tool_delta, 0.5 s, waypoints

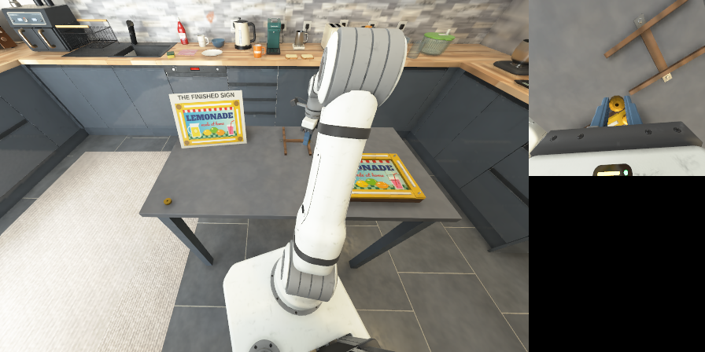R 185 486 609, -1 100 0, 49 1 87, 26. Base. Head -18 50. Camera 595, 0 77 64, 100 0 0

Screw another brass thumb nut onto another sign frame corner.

R317585497500499431474 B500500500
